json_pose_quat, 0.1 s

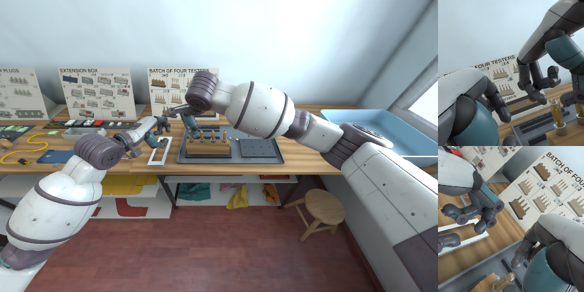R 723 123 141, 0 1 -100, 87 49 1, 14, tips 24 32 134, 26 80 136, 9 54 86. L 703 219 134, 45 -40 -80, -85 7 -51, 10, tips 24 -36 133, 26 -80 135, 9 -54 92. Base. Head 0 45. Camera 232 0 546, 71 0 -71, 0 -100 0
{"right": {"position": [0.723, 0.123, 0.141], "rotation": [0.000, 0.505, 0.863, 0.004], "gripper": 0.014, "thumb": [0.024, 0.032, 0.134], "index": [0.026, 0.080, 0.136], "middle": [0.009, 0.054, 0.086]}, "left": {"position": [0.703, 0.219, 0.134], "rotation": [0.049, -0.606, 0.730, -0.312], "gripper": 0.010, "thumb": [0.024, -0.036, 0.133], "index": [0.026, -0.080, 0.135], "middle": [0.009, -0.054, 0.092]}, "base": [0.000, 0.000, 0.000], "head": [0.000, 0.786]}

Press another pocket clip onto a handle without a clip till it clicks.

{"right": {"position": [0.726, 0.116, 0.158], "rotation": [-0.001, 0.514, 0.857, 0.006], "gripper": 0.012, "thumb": [0.024, 0.035, 0.134], "index": [0.025, 0.081, 0.135], "middle": [0.008, 0.054, 0.092]}, "left": {"position": [0.703, 0.218, 0.134], "middle": [0.008, -0.054, 0.092]}}
